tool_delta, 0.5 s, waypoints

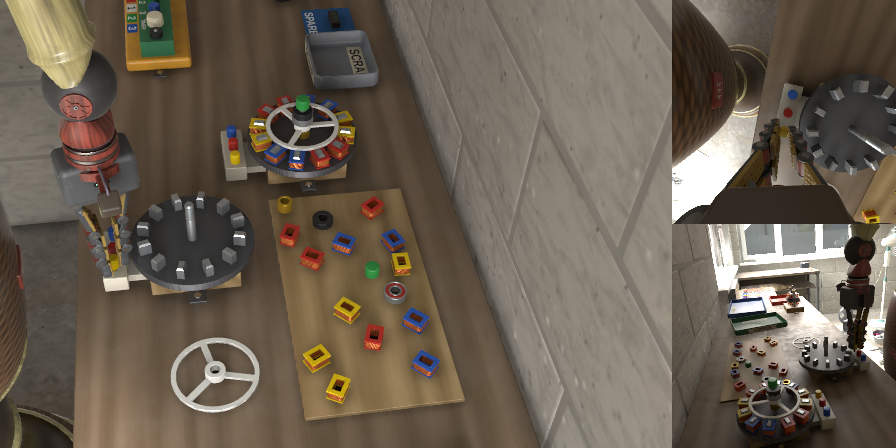R -258 925 830, 0 100 0, 90 0 43, 12. Camera 984, 3 72 70, 100 -4 0

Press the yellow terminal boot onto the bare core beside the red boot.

R500500503500500500494
